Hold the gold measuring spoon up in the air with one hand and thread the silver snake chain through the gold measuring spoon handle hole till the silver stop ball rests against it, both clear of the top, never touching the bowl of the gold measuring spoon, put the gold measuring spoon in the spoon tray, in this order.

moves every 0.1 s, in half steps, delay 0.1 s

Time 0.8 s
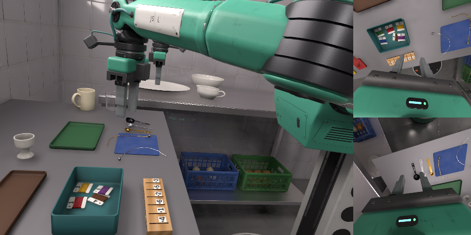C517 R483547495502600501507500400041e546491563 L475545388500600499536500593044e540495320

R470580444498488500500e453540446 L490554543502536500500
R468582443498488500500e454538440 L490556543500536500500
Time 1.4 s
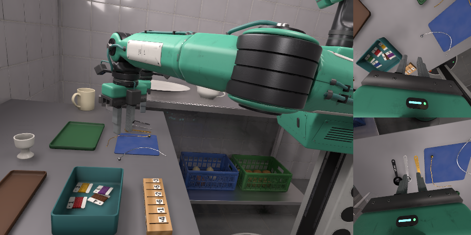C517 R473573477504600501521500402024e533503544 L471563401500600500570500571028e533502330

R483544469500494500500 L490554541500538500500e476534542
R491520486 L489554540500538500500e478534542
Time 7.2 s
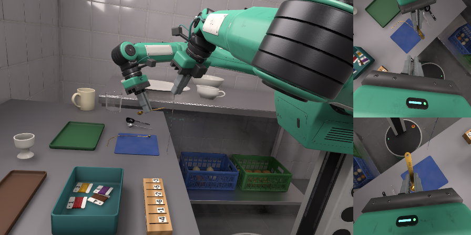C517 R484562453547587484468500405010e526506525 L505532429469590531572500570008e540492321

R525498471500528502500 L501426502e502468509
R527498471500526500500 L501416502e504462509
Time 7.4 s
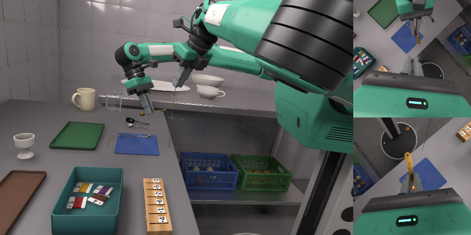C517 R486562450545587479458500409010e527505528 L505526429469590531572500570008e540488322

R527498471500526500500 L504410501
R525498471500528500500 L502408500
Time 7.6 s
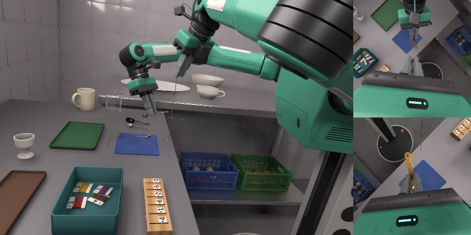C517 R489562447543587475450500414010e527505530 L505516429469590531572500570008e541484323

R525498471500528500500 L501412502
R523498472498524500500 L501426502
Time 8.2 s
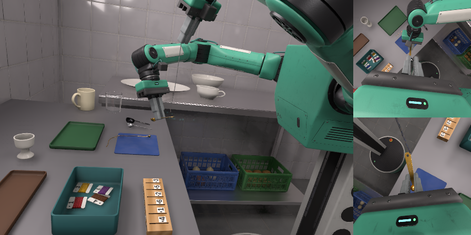C517 R495562438535587465429500429010e529505534 L505497429469590531572500570008e542476326

R504500499
hold
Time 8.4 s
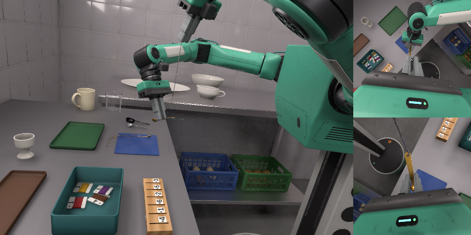C517 R496562438535587464428500430010e529504534 L505496429469590531572500570008e542476326

hold
hold
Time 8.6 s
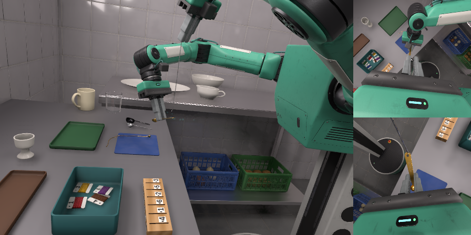C517 R496562438535587464428500430010e529505534 L504496429469590531572500570008e542476326

hold
hold
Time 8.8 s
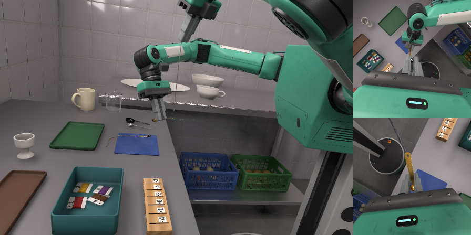C517 R496562438535587464428500430010e529505534 L505496429469590531572500570008e542476326

hold
hold
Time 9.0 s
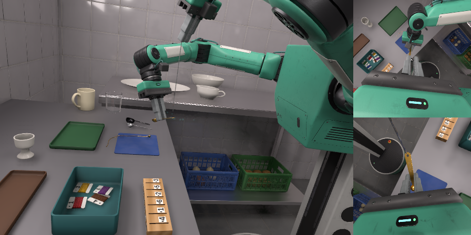C517 R496562438535587464428500430010e529505534 L504496429469590531572500570008e542476326

hold
hold
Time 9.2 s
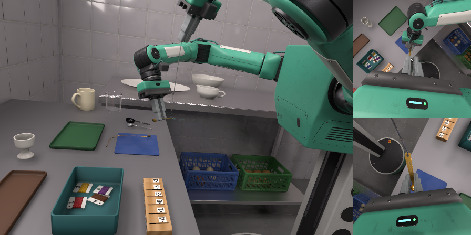C517 R496562438535587464428500430010e529505534 L504496429469590531572500570008e542476326

hold
hold
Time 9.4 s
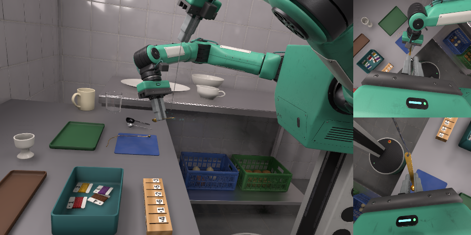C517 R496562438535587464428500430010e529505534 L504496429469590531572500570008e542476326

hold
hold
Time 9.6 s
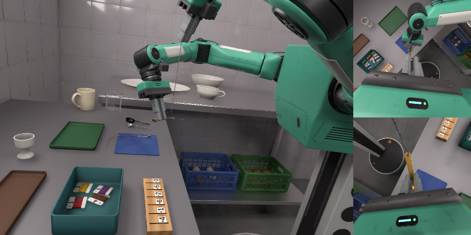C517 R496562438535587464428500430010e529505534 L504496429469590531572500570008e542476326

hold
hold
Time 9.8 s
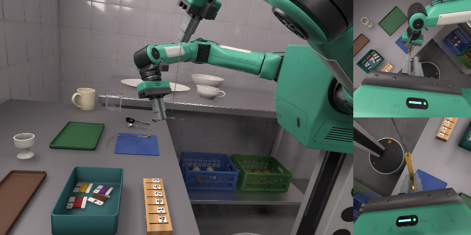C517 R496562438535587464428500430010e529505534 L504496429469590531572500570008e542476326

hold
hold
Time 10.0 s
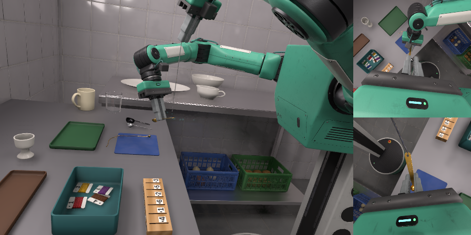C517 R496562438535587464428500430010e529505534 L504496429469590531572500570008e542476326

hold
hold
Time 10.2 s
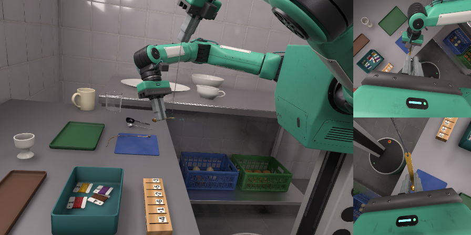C517 R496562438535587464428500430010e529505534 L504496429469590531572500570008e542476326

hold
hold
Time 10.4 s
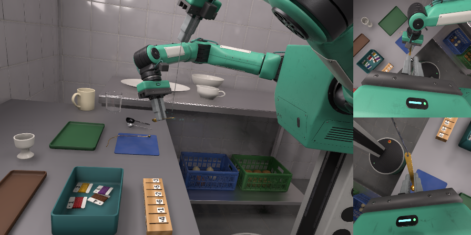C517 R496562438535587464428500430010e529505534 L504496429469590531572500570008e542476326

hold
hold
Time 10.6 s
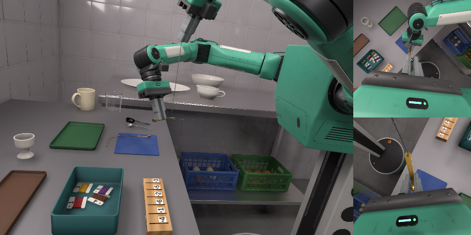C517 R496562438535587464428500430010e529505534 L504496429469590531572500570008e542476326

hold
hold
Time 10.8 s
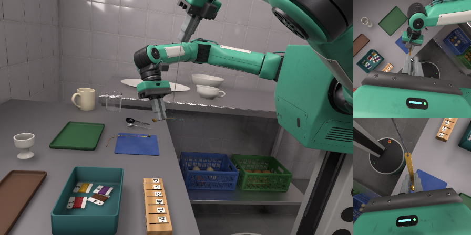C517 R496562438535587464428500430010e529505534 L504496429469590531572500570008e542476326

hold
hold
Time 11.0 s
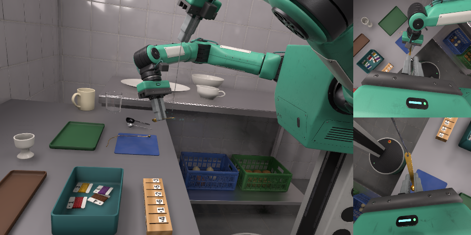C517 R496562438535587464428500430010e529505534 L504496429469590531572500570008e542476326

hold
hold
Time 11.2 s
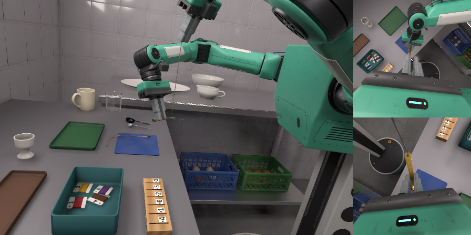C517 R496562438535587464428500430010e529505534 L504496429469590531572500570008e542476326

R502498500
R500498500
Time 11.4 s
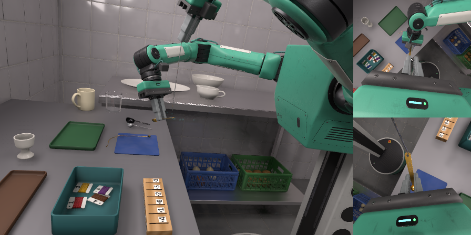C517 R496562438535587464428500430010e529505534 L504496429469590531572500570008e542476326

R498498501
R496498501 L504500501
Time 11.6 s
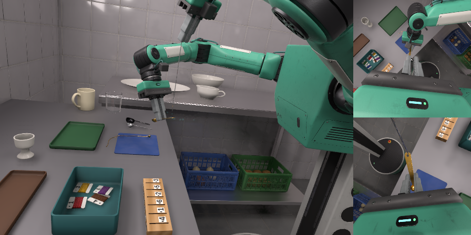C517 R495562438535587464428500430010e529505534 L504496429469590531572500570008e542476326

R496498501 L504508501
L502514500
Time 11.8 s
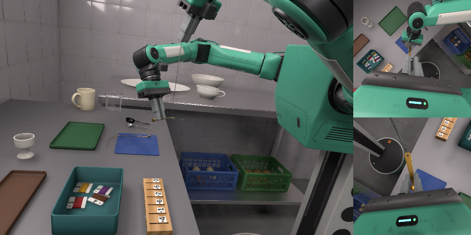C517 R495562438535587464428500430010e528505533 L505497429469590531572500570008e542476326

L502520500
L504524501
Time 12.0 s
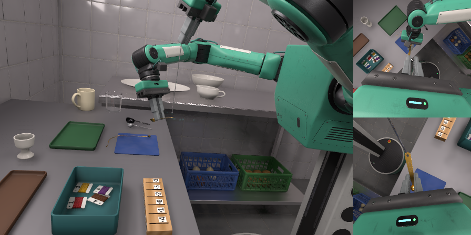C517 R494562438535587464428500430010e528505533 L504499429469590531572500570008e542477326

L503524503
L502524500
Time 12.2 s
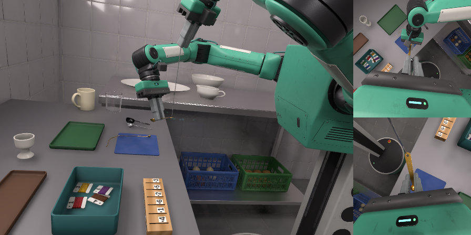C517 R494562438535587464428500430010e528505533 L505501429469590531572500569008e542479325

R502494500 L502524500
R504490501 L502522500
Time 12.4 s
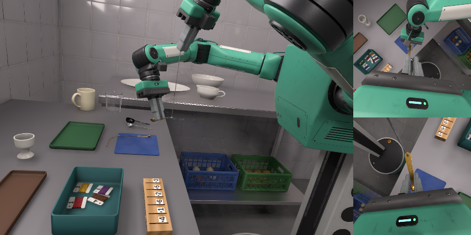C517 R494562438535587464428500430010e528505533 L505504429469590531572500569008e541480325

R506480501 L502518500
R508470502 L504520501
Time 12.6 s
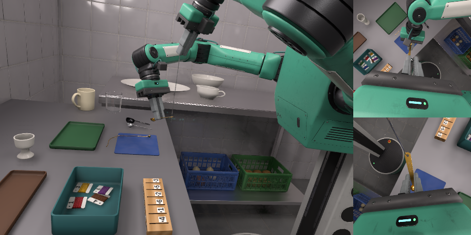C517 R495561438535587464428500430010e529504533 L504507429469590531572500570008e541481324

R508458502 L504524501
R506450501 L502526500e499512496
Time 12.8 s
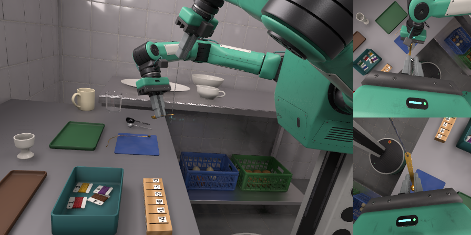C517 R495557438535587464428500430010e529502534 L505509429469590531572500570008e541483324

R504446501 L502528500e499510496
R504446501 L503528503
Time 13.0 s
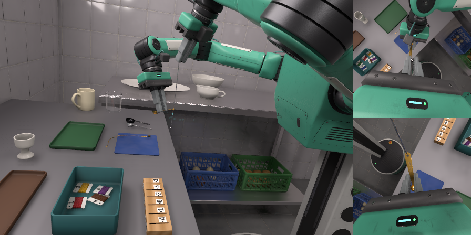C517 R496552438535587464428500430010e529499534 L504512429469590531572500570008e541483323

R504444501 L503528503
R504446501 L502528500
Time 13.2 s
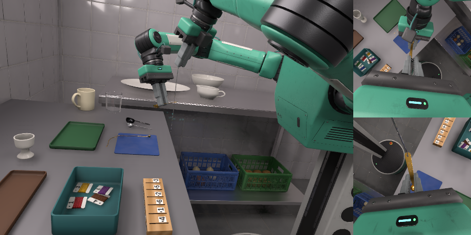C517 R496546438535587464428500430010e530497534 L505515429469590531572500569008e541485323

R502448500 L500528500
R502454500e502478492 L500526500
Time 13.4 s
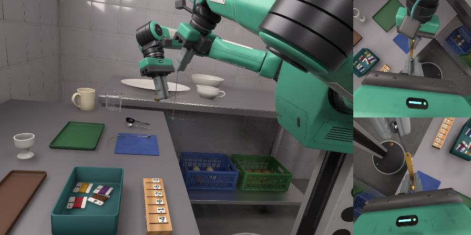C517 R496539438535587464428500430010e530494534 L504519429469590531572500570008e540486323

R502464500e502480492 L501518502
R504476501 L501512502
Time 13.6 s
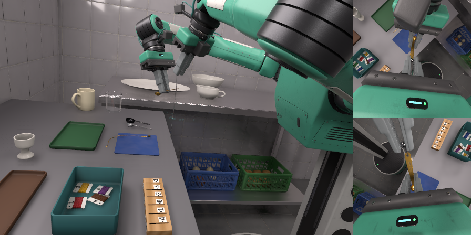C517 R496535438535587464428500430010e530492533 L504522429469590531572500570008e540488322

R504486501
hold
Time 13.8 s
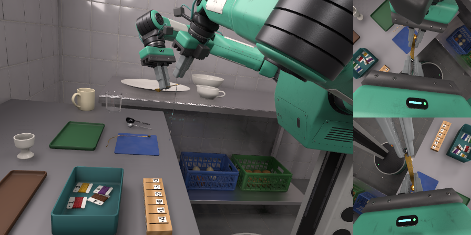C517 R496534438535587464428500430010e530491533 L504523430470590531572500570008e540488322

hold
hold
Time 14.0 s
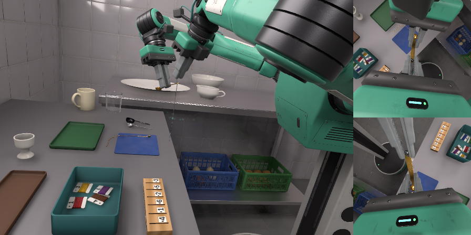C517 R496534438535587464428500430010e530491533 L504523430469590531572500569008e540488322

hold
hold
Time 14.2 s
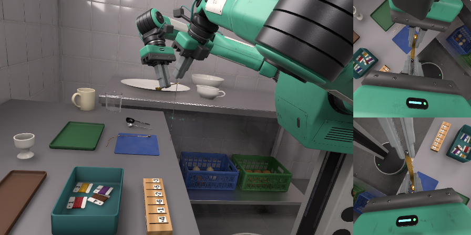C517 R496534438535587464428500430010e530491533 L504523430469590531572500570008e540488322

hold
hold
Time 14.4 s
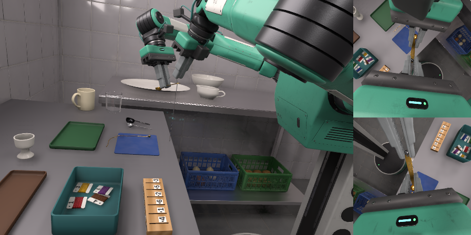C517 R496534438535587464428500430010e530491533 L504523430469590531572500570008e540488322

hold
hold
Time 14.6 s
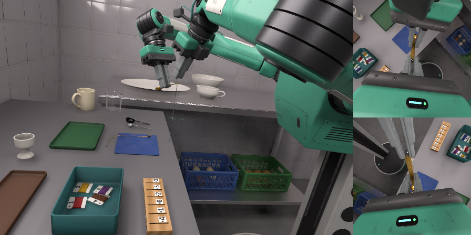C517 R496534438535587464428500430010e530491533 L504523430469590531572500570008e540488322

hold
hold
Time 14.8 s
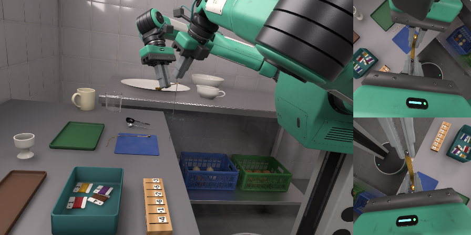C517 R496534438535587464428500430010e530491533 L504523430469590531572500570008e540488322

hold
hold
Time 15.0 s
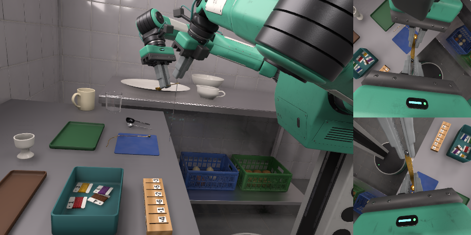C517 R496534438535587464428500430010e530491533 L504523430469590531572500570008e540488322

hold
hold
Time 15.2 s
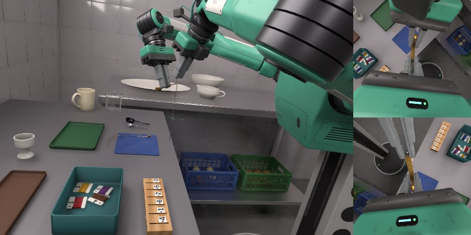C517 R496534438535587464428500430010e530491533 L504523430469590531572500570008e540488322

L502500500
L504504501
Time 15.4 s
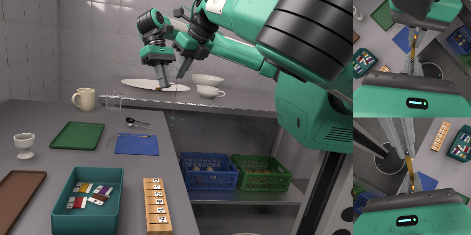C517 R496534438535587464428500430010e530491533 L504523430469590531572500570008e540488322

L504510501
L504512501
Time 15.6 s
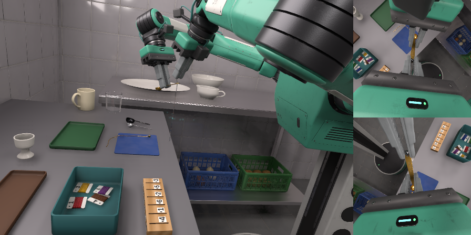C517 R496534438535587464428500430010e530491533 L504524430469590531572500569008e540489322

L504510501
L506506501500500500518
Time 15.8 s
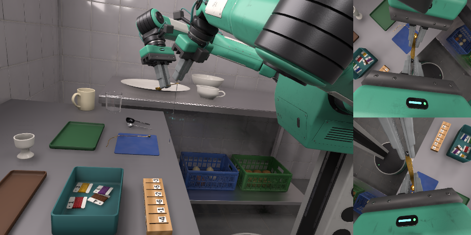C517 R496534438535587464428500430010e530491533 L504525429469590531572500570008e540489322

hold
hold
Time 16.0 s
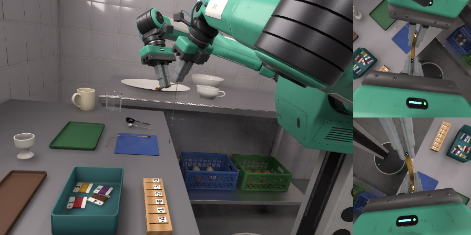C517 R496534438535587464428500430010e530491533 L505526430469590531572500569023e540490322

hold
hold
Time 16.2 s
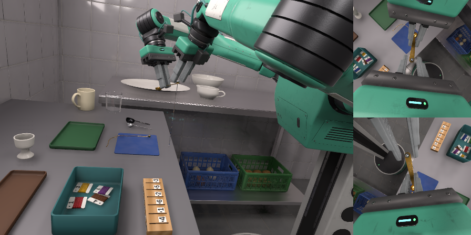C517 R496534438535587464428500430010e530491533 L505526430469590531572500570026e540490322

hold
L502498500
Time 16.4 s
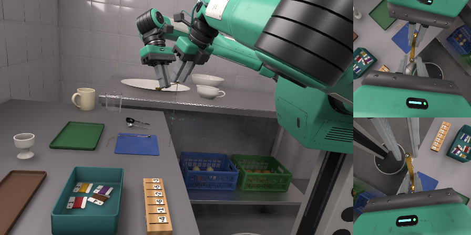C517 R496534438535587464428500430010e530491533 L505526430469590531572500570026e540490322

hold
hold
